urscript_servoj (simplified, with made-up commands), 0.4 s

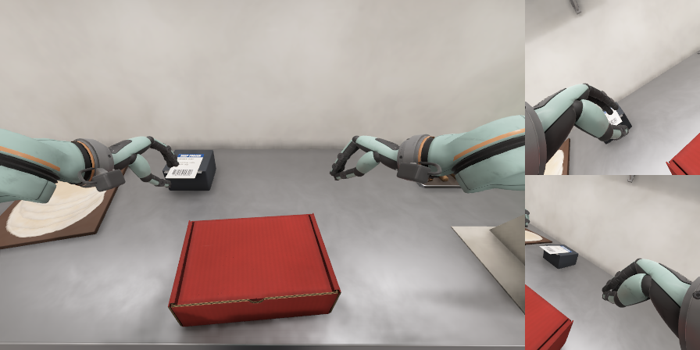R joints 136 88 -116 127 66 -28 96, 532 -140 1038, 19 49 -85, 93 18 31, 0, tips 12 35 104, 18 42 105, 3 41 105. L joints 111 93 -85 131 67 -50 102, 536 178 1036, 31 -37 -87, -93 5 -36, 32, tips 13 -17 105, 18 -61 106, 4 -62 105. Torso joints 158. Base. Head 0 24. Camera 213 0 1283, 79 0 -62, 0 -100 0
right: servoj([2.3823, 1.5346, -2.0291, 2.2168, 1.1507, -0.4822, 1.6812])
right: rq_move(255)
right: set_thumb([0.012, 0.035, 0.104])
right: set_index([0.018, 0.042, 0.105])
right: set_middle([0.003, 0.041, 0.105])
left: servoj([1.9368, 1.6254, -1.4901, 2.2942, 1.1687, -0.8676, 1.7732])
left: rq_move(155)
left: set_thumb([0.013, -0.017, 0.105])
left: set_index([0.018, -0.061, 0.106])
left: set_middle([0.004, -0.062, 0.105])
set_torso([0.158])
set_base([0.000, 0.000, 0.0000])
set_head([0.0017, 0.4213])

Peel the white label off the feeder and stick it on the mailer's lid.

right: servoj([2.3833, 1.5359, -2.0290, 2.2184, 1.1510, -0.4828, 1.6812])
right: rq_move(254)
right: set_thumb([0.013, 0.038, 0.103])
right: set_index([0.017, 0.039, 0.104])
right: set_middle([0.003, 0.040, 0.105])
left: servoj([1.8828, 1.5590, -1.5013, 2.1106, 1.0173, -0.8681, 1.5935])
set_base([0.000, 0.000, 0.0001])
